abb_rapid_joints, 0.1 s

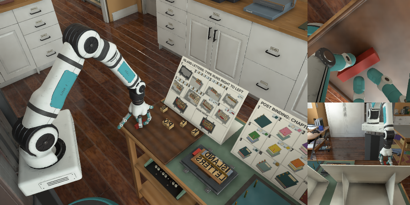R joints -31 43 110 0 28 99, 482 251 33, 0 0 -100, 37 -93 0, 27, tips 0 -21 146, 111 -36 131, 12 17 147, -12 17 147, -113 -36 129. Torso joints 727. Base. Camera 288 -684 1057, 21 70 -68, 94 -33 -5
MoveAbsJ [-30.6,42.8,109.8,0.1,27.6,98.9], vmax, fine, tool0;
g_MoveTo 26.5;
Set_thumb [0.0,-21.2,146.4];
Set_index [111.0,-35.9,131.0];
Set_middle [12.4,17.4,146.7];
Set_ring [-12.3,17.4,146.8];
Set_little [-113.0,-36.2,128.9];
Set_torso [727.2];
Set_base [0.0,0.0,0.0];

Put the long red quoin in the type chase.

MoveAbsJ [-30.6,43.2,109.8,0.1,27.0,98.8], vmax, fine, tool0;
g_MoveTo 26.3;
Set_thumb [0.0,-20.4,146.4];
Set_index [113.0,-36.4,129.0];
Set_middle [12.3,17.0,146.6];
Set_ring [-12.3,17.9,146.4];
Set_little [-113.2,-36.2,128.8];
